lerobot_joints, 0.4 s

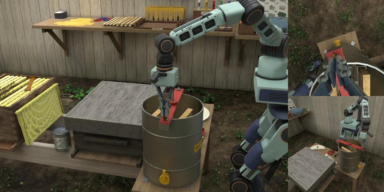R joints -64 52 -37 70 31 68 120, 467 428 406, -1 1 -100, 100 -6 -1, 3. Torso joints 373. Base. Camera 232 1605 1000, 24 -88 -40, -97 -25 -2
{"j1.pos": -64.2, "j2.pos": 51.6, "j3.pos": -37.1, "j4.pos": 70.1, "j5.pos": 31.5, "j6.pos": 68.4, "j7.pos": 119.7, "grip.pos": 2, "t1.pos": 373.1, "forward.pos": 0.0, "left.pos": 0.0, "turn_left.pos": 0.0}

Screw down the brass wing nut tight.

{"j1.pos": -69.4, "j2.pos": 55.7, "j3.pos": -48.3, "j4.pos": 70.0, "j5.pos": 40.5, "j6.pos": 71.5, "j7.pos": 168.1, "grip.pos": 0, "t1.pos": 373.4, "forward.pos": 0.0, "left.pos": 0.0, "turn_left.pos": 0.0}
